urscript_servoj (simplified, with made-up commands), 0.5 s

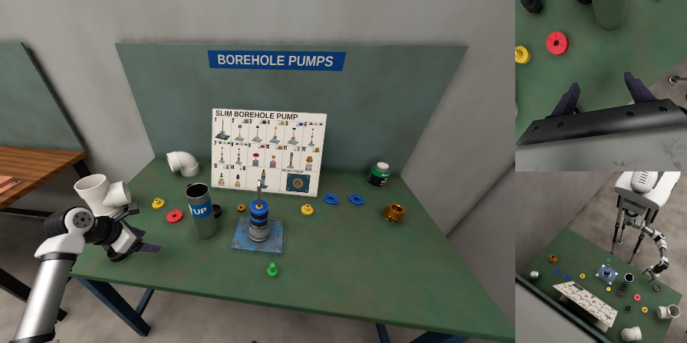R joints -105 64 70 100 92 91 44, 597 386 105, 42 -27 -86, -54 -84 0, 81. Torso joints 687. Base. Head 5 36. Camera 257 8 647, 81 7 -59, 9 -100 0
servoj([-1.8379, 1.1180, 1.2158, 1.7400, 1.6122, 1.5888, 0.7599])
rq_move(68)
set_torso([0.687])
set_base([0.000, 0.000, 0.0000])
set_head([0.0883, 0.6298])

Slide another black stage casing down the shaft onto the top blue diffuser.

servoj([-1.7115, 1.1922, 1.1773, 1.2762, 1.5924, 1.5655, 1.0880])
set_base([0.000, 0.000, 0.0001])
